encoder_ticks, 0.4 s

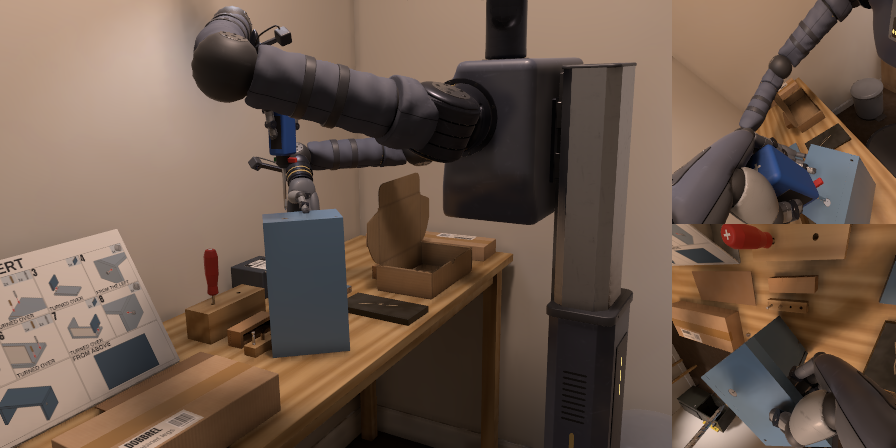R joints 69 15 -76 67 122 -87 82, 455 75 268, -79 61 0, 9 12 -99, 9, tips 17 36 123, 21 61 125, 3 59 125, -11 57 122, -27 57 109. L joints 115 51 -93 101 -49 75 145, 453 143 454, -6 3 -100, -4 100 3, 36, tips 15 -20 124, 23 -71 125, 6 -70 125, -10 -43 56, -22 -42 51. Torso joints 745. Base. Camera -384 1145 569, 56 -79 -23, -82 -57 -4
2838,2220,1187,2813,3434,1058,2977,9,17,36,123,21,61,125,3,59,125,-11,57,122,-27,57,109,3354,2627,988,3203,1493,2901,3702,36,15,-20,124,23,-71,125,6,-70,125,-10,-43,56,-22,-42,51,745,0,0,2048

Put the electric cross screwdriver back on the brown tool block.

2839,2218,1186,2812,3434,1058,2981,0,21,72,104,20,43,118,5,45,117,-11,50,119,-27,56,109,3355,2626,990,3194,1495,2905,3700,21,18,-59,110,22,-50,119,6,-51,117,-10,-42,56,-22,-42,51,745,0,0,2048
